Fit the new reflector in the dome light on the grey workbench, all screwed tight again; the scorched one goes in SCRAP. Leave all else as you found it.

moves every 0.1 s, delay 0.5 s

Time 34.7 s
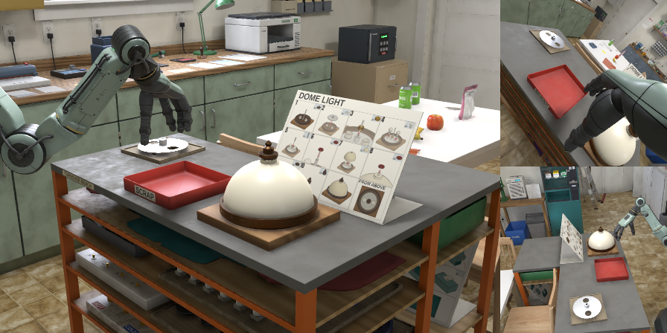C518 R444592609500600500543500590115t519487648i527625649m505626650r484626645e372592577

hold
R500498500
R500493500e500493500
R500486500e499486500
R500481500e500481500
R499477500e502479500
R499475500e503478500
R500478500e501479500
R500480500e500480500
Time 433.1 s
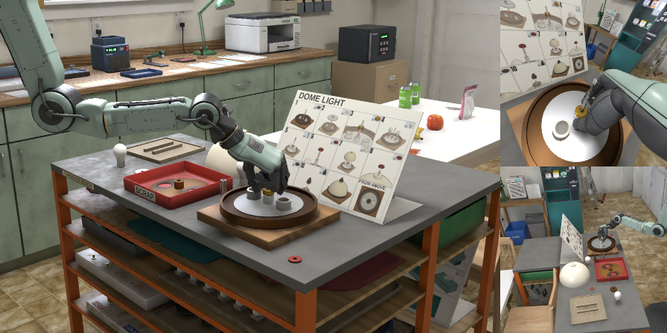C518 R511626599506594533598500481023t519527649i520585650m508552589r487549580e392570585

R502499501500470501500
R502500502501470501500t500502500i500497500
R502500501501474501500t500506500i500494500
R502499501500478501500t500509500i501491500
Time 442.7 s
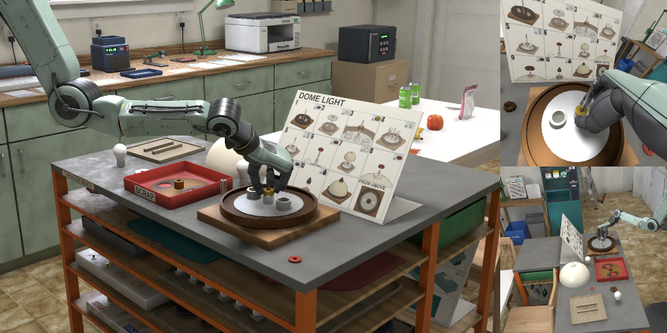C518 R511626598497594534600501507011t519534648i521577649m508553577r487550569e398568583

R498499501499523500500
R499500501499523500500
R499500501500523500500
R499500501500524500500
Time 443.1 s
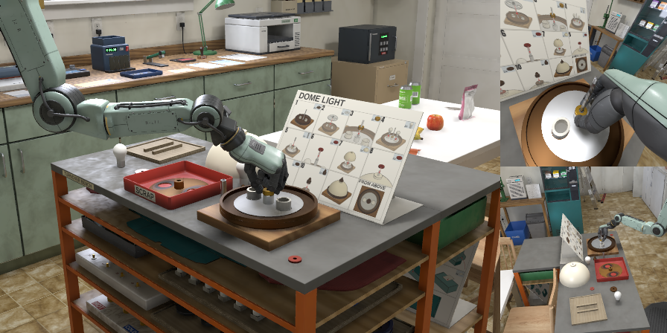C518 R511626598512594532593500464012t519534648i521577649m508554576r487552567e389571587

R499500501500525500500
R499500501500526500500
R499500502500528501500
R499500502500530501500
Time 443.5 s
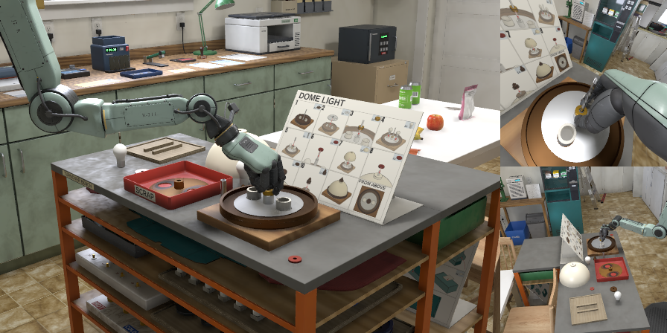C518 R511626598523594526575500434012t519534648i521577649m508554576r487552567e386572590

R499500502500530501500
R499500502500530501500
R500500502499530501500
R500500502500530502500
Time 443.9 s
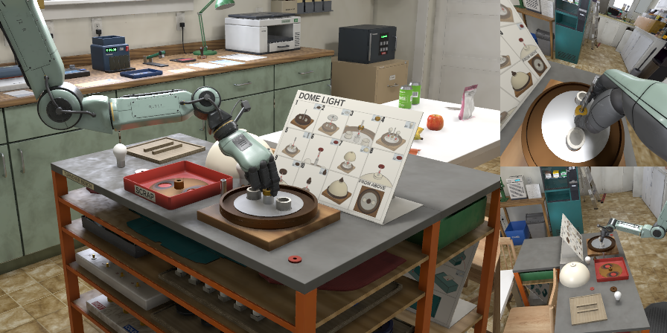C518 R510626599531594516547500412012t519534648i521577649m508554576r487552567e391570594

R500500502500530502500
R500500502500528501500t504513497
R500500501501524501500
R500500501501521502500i501490498
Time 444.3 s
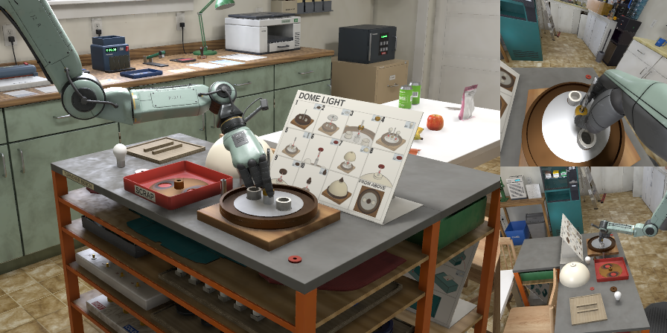C518 R510626599536593498497500400012t519534648i521577649m508554576r487552567e404565602

R500500501500516502500t502506499i500495499
R500499500500509502500t499500500i500499500
Rt500499500i500500499
R499500499t500499500
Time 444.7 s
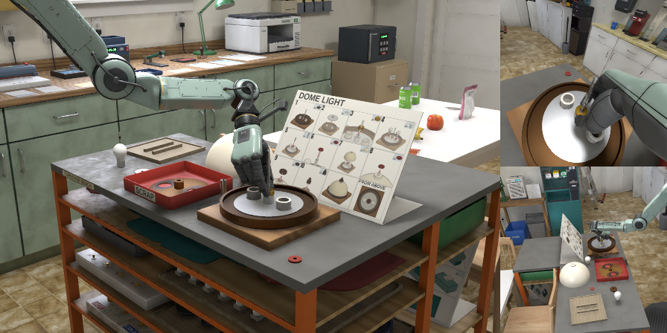C518 R510626599533593485458500409012t519535648i521577649m508554576r487552567e421554609

R499500499501500500500t501499500i500501500
Rt501499500i500502500
Rt501496499i500505500
Ri500503500
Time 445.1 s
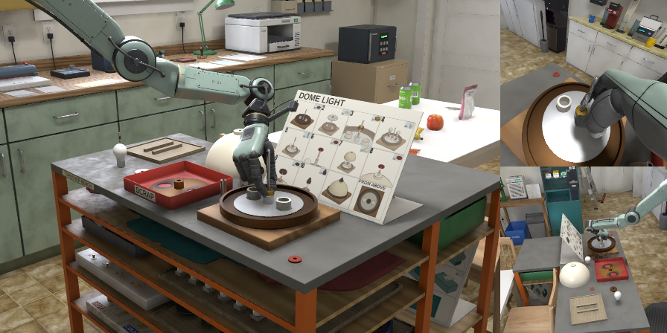C518 R511626599529594481448499415014t518533649i521578649m508554576r487552567e430546611

Rt500497500m500500501r500500501
R499501500500495500500t500498501i499501501m500499506r500498505
R499501500500486500500i499502501m500498509r500498506
R498500499500481500500t501499500m500498509r500499506
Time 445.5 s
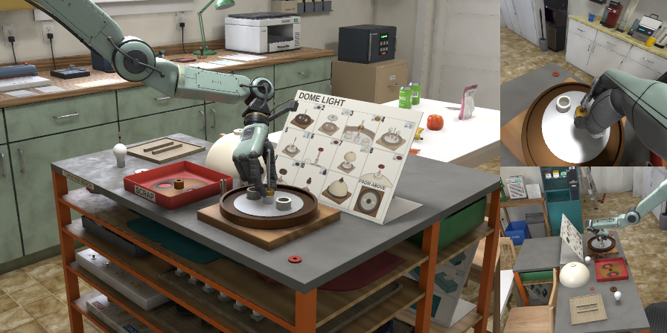C518 R510626599530594482448500415017t519531648i521580649m508554576r487552567e429546611

R498499498500478500500t501500500i500501500m500500507r500499507
R499500498500473500500m500501505r500499506
R500500497500471500500m500500503r500498505
R500500497500470499500m500500502
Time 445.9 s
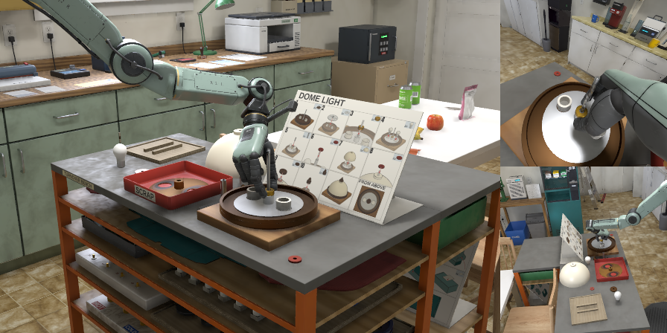C518 R510626599531594485456500410021t519528649i520583650m508553581r487550571e424551610

R500501498500470499500
R501501498500470499500
R501500498500470499500
R501500497500470499500
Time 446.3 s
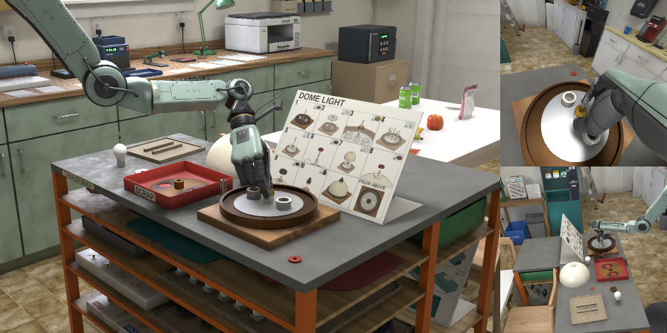C518 R510626599533594498495500400022t519527649i520585650m508552588r487549579e408563603

R502500498501471499500
R502500498501473499500
R502500498501475499500
R502500499501476499500
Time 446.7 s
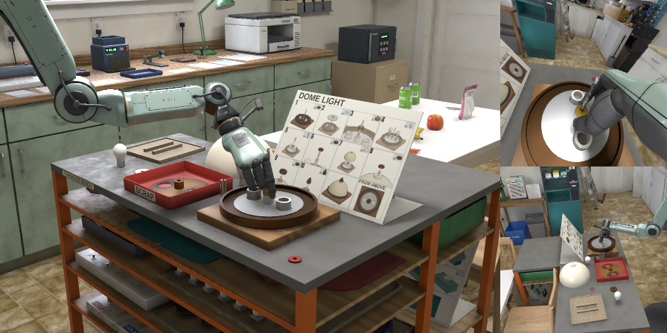C518 R510626599530594513540500408022t519528649i520585650m508552589r487548579e394569596

R502500499501477500500
R502500499500477500500
R502500499500477500500
R502500499501478500500
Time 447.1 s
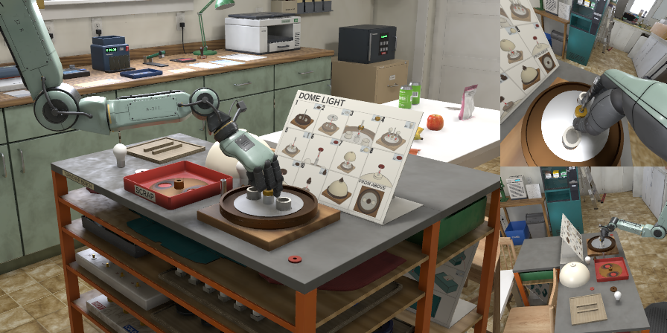C518 R511626598522594525575500433022t519528649i520585650m508552589r487548579e387572591

R502500499501477500500
R502500499501476500500
R503500500501475500500
R503500500501473500500
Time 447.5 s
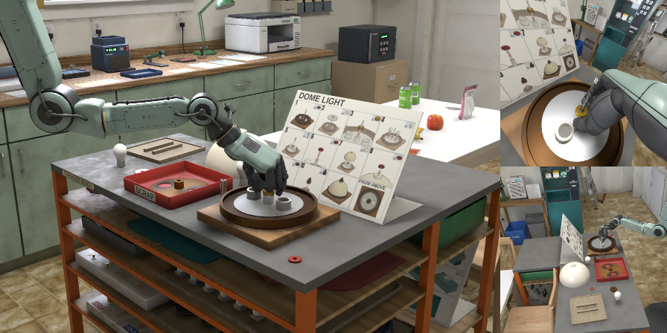C518 R511626599512594531593500464022t519528649i520585650m508552589r487548579e388571588

R502500500500472500500
R502500500500471501500
R502500501501470501500
R503499501501470501500
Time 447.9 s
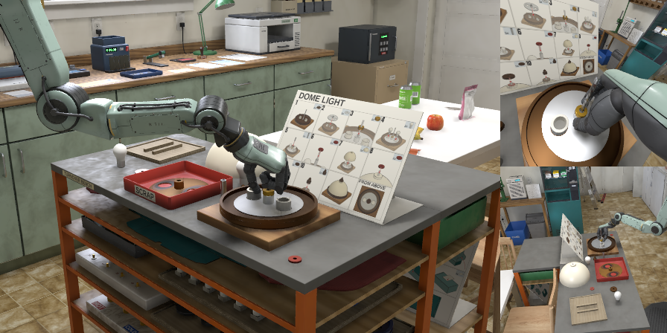C518 R511626599500594534600500501022t519528649i520585650m508552589r487548579e396569584

R502499501500472501500
R502499501500476501500
R501500501500479501500
R500499501500485500500t500504500i500496500
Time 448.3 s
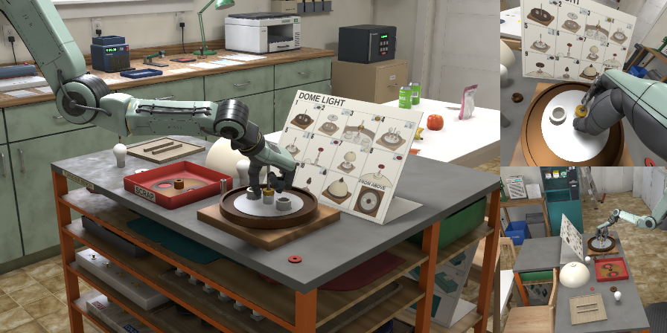C518 R511626599485594530590500544022t519528649i520585650m508552589r487548579e411562579

Rt500507500i501492500
Rt500510500i501490500
Rt500503499i500497499
Rt501508498i501493498m500500498r500501498
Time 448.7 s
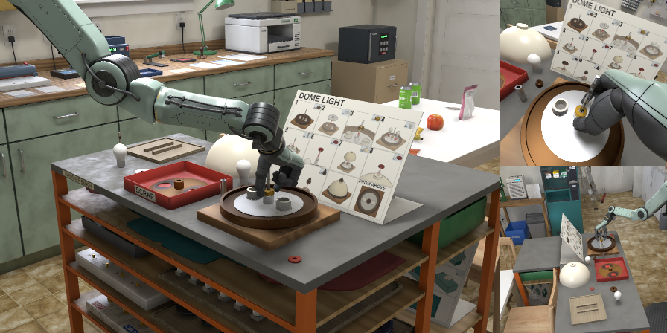C518 R512626599474594522564500577022t519528649i520585650m508552589r487548579e429549575

Rt502514496i502487496m500500496r500500496
Rt502517495i503483495
Rm500500496r500500496
R500499500500505500500t502518495i503483495m500500496r500500497
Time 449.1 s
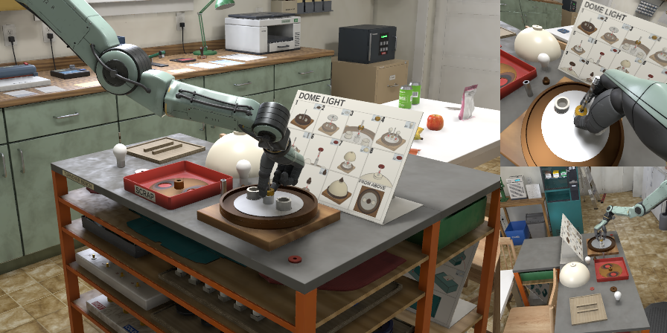C518 R512626599473594521562500578012t519534649i521578650m508552589r487548579e431547575

R500500500500514500500i502483495m500500496r500500497
R499499499500520500500m500500496r500501497
R498499499500524500500
R498500499500527500500m500500496r500501497
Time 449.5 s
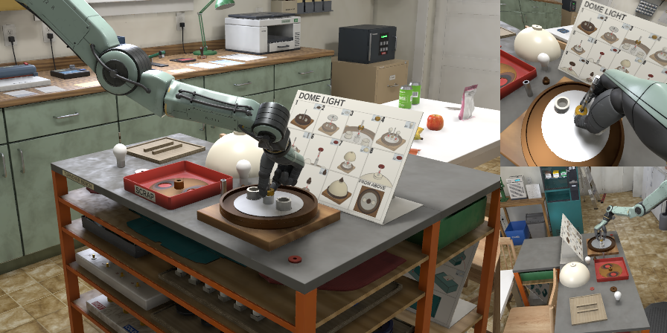C518 R512626599473594521563500577011t520535648i521576649m508552584r487548575e431547575

R498500499500529499500
R498500499500530499500m500501497r500501497
R498500499500529500500
R498500500500529500500
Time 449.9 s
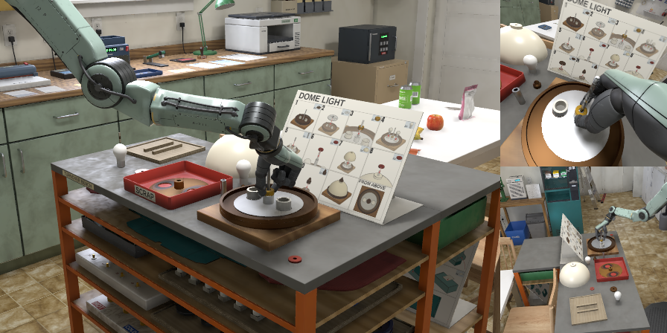C518 R512626599480594528582501558010t519535648i521576650m508552580r487549572e418558577

R498500500500528500500m500501499r500501499
R498500500500525499500
R498500500499524499500
R498500501499523500500
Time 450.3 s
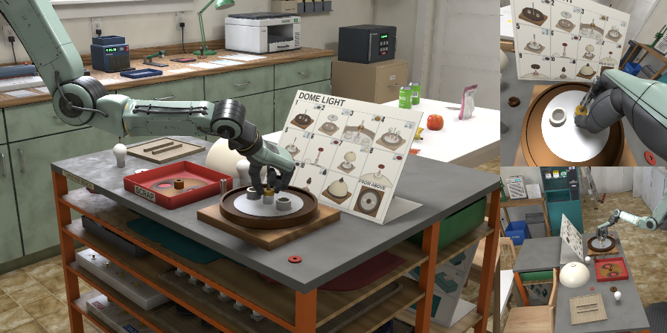C518 R511626598496594534599501510011t519535648i521576650m509553576r487550568e401567582

R499500501500523500500
R498500500500523500500
R498500501500523500500
R499500501500523500500
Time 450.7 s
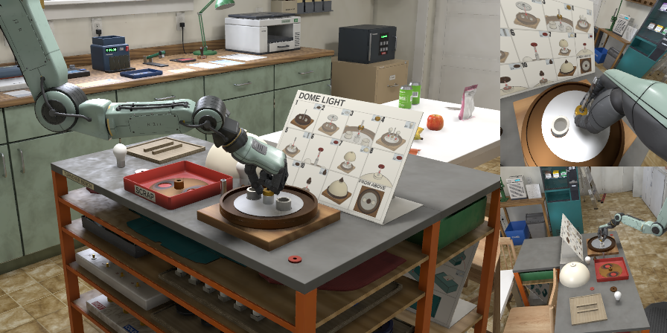C518 R511626598508594533597500476011t519535648i521576650m509554576r487551568e390571586

R498500501500524501500
R499500501500526501500
R499500502500527500500
R498500502499529500500
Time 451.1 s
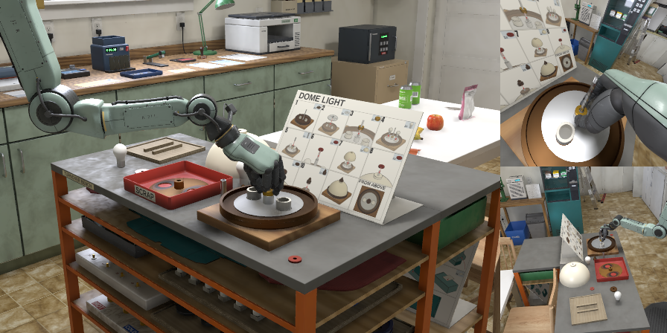C518 R511626599521594527580500440011t519535648i521576650m509554576r487551567e386572589

R499500502499530501500
R499500502500530501500
R499500502500530501500t506518495
R499500502500530501500
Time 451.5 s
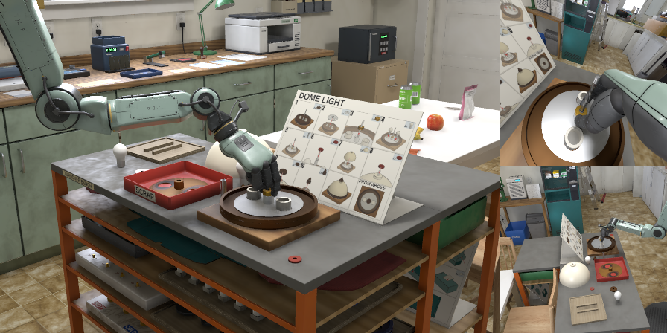C518 R511626599529594519554500416011t518535648i521576650m509554576r487551567e390571593

R499500502500530501500
R499500502500529501500
R500500502500527501500
R502501502500523501500t510518496
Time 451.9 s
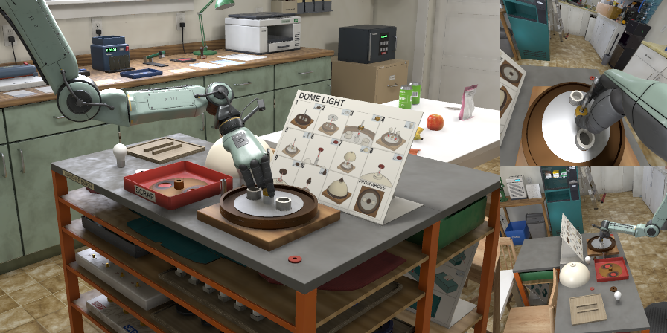C518 R511626599535594504511500401011t516535648i521576650m509554576r487551567e402566600

R503501501501520501500
R502500501501516501500
hold
R500500500
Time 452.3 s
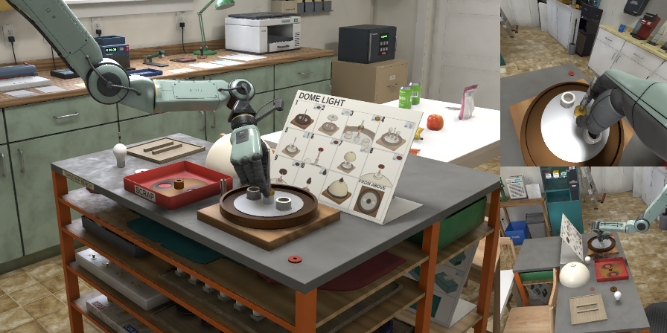C518 R510626599533594489468500405011t515535648i521576650m509554576r487551567e418556608

R500500500501501500500
Rt510518495i502484495
hold
Rt506510498i501491498
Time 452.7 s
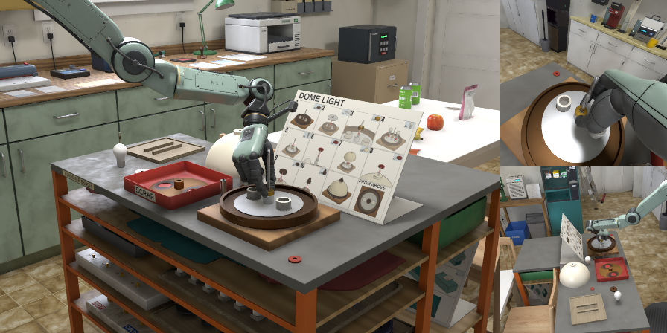C518 R510626599529594482448499414011t516535648i521576650m509554576r487551567e429546611

Rt500501500i500499500
Rt499499500i500501500
Rt500499500
Rt501499500
Rt501499500i500501500
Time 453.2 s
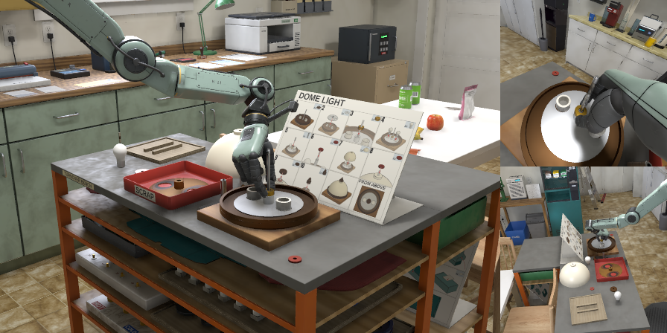C518 R510626600529594482448500415012t517535648i521577650m509554576r487551567e429546611

Rt501496500i500504500
Rt502493500i499507500m500499506r500498505
Rt503494500m500498509r500497508
Rt502497500i499503500m499499510r500498509
Rt502500500m499500507r500499507
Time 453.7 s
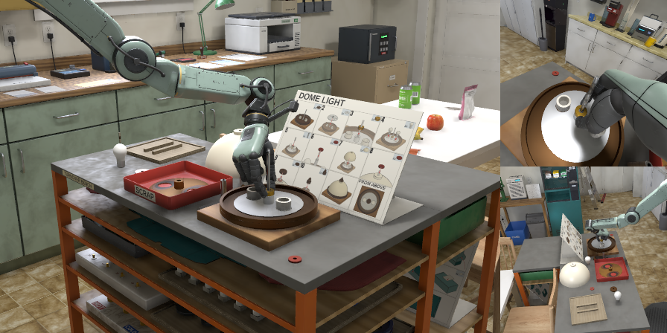C518 R510626599529594482448500415015t516533648i520579650m509554576r487551567e430546611

Rm500500505
Rm500500503r500500503
Rm500500502
hold
